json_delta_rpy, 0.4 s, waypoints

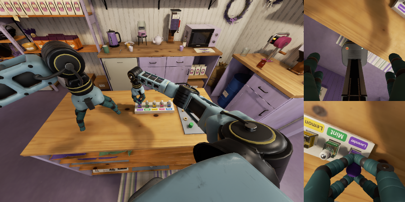R 587 -234 103, 0 0 -100, 14 99 0, 0, tips 19 -5 131, 19 5 132, -19 4 131, -19 -7 130. L 409 8 313, 0 0 -100, 0 -100 0, 112, tips 19 66 131, 19 -66 131, -19 -66 131, -19 66 131. Head -33 47. Camera 112 -36 636, 57 -37 -73, -54 -84 0

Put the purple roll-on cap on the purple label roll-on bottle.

{"right": {"position": {"x": -0.1, "y": -1.2, "z": -5.3}, "rotation": {"roll": 0.1, "pitch": 0.3, "yaw": -42.7}, "thumb": {"thumb_x": 0.0, "thumb_y": -2.0, "thumb_z": -2.0}, "index": {"index_x": 0.0, "index_y": -1.0, "index_z": -3.0}, "middle": {"middle_x": 0.0, "middle_y": 1.0, "middle_z": -2.0}, "ring": {"ring_x": 0.0, "ring_y": 1.0, "ring_z": -2.0}}, "left": {"position": {"x": 0.2, "y": -0.4, "z": 0.0}, "rotation": {"roll": 0.0, "pitch": 0.0, "yaw": 0.1}}}
